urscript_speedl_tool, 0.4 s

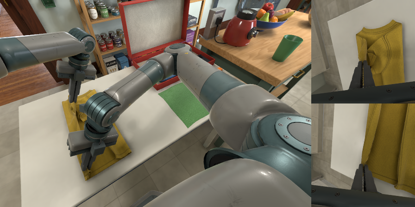R -238 507 150, -41 87 -27, 73 49 48, 4. L -364 459 414, -41 87 -28, 72 49 49, 4. Base. Camera 548, 0 76 65, 100 0 0

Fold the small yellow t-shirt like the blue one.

speedl(in_tool([0.001, 0.027, 0.007, 0.26, -0.01, 0.01]), a=5) # right
rq_move(250) # right
speedl(in_tool([0.000, 0.086, 0.032, 0.26, 0.00, 0.01]), a=5) # left
rq_move(250) # left
set_base([0.000, 0.000, 0.000])
